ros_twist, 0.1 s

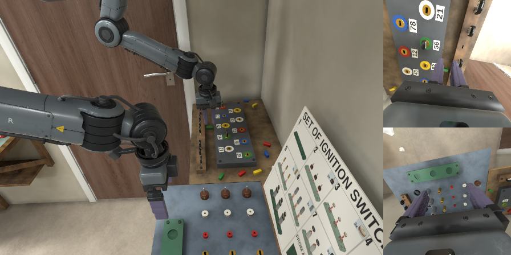R 90 -236 185, 0 0 -100, 0 100 0, 94. L 212 219 75, 0 0 -100, -100 0 0, 21. Base. Camera 211 -603 652, -8 80 -59, 99 2 -10

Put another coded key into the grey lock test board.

right_twist: {linear: {x: 0.000, y: 0.000, z: 0.000}, angular: {x: 0.00, y: 0.00, z: 0.00}}
right_gripper: {position: 0.094}
left_twist: {linear: {x: -0.133, y: 0.043, z: -0.070}, angular: {x: 0.00, y: 0.00, z: 0.00}}
left_gripper: {position: 0.021}
cmd_vel: {linear: {x: 0.000, y: 0.000}, angular: {z: 0.00}}
